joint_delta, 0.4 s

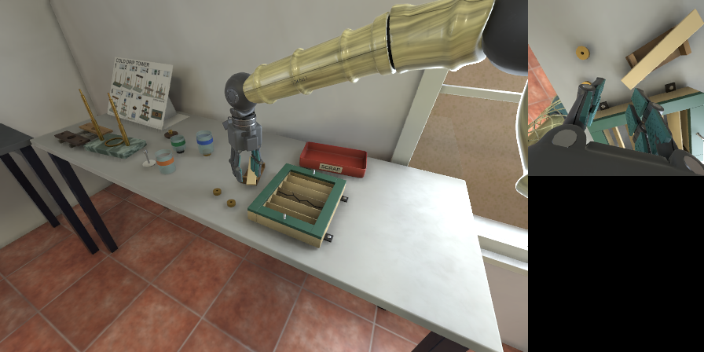R joints 128 4 59 90 131 67 28, 694 186 93, 0 1 -100, 63 -78 0, 46. Torso joints 453. Base. Camera 136 18 497, 79 16 -59, 20 -98 0

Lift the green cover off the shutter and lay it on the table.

R568512405533581450846500 B500500500
